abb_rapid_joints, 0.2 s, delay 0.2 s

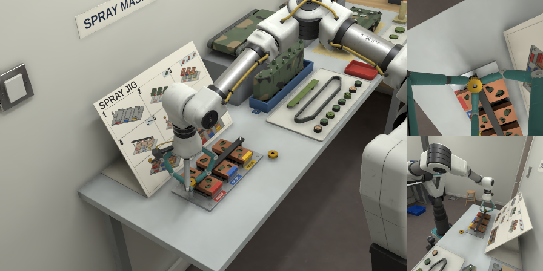R joints 113 1 -115 96 106 -65 131, 538 136 830, 0 0 -100, 73 -69 0, 26, tips 0 -20 167, 17 10 167, -17 10 167. Torso joints 279. Base. Camera -201 721 1745, 60 -52 -61, -69 -72 -5
MoveAbsJ [112.9,1.5,-115.3,96.3,106.0,-64.5,130.7], vmax, fine, tool0;
g_MoveTo 26.0;
Set_thumb [0.0,-19.6,167.0];
Set_index [16.8,9.6,166.9];
Set_middle [-16.5,9.8,166.9];
Set_torso [278.6];
Set_base [0.0,0.0,0.0];

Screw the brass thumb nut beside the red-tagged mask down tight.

MoveAbsJ [109.5,3.4,-111.4,96.8,102.0,-68.5,73.2], vmax, fine, tool0;
g_MoveTo 32.9;
Set_thumb [0.0,-23.8,167.2];
Set_index [20.7,11.6,167.0];
Set_middle [-18.7,11.7,167.1];
Set_base [-0.1,0.1,0.0];
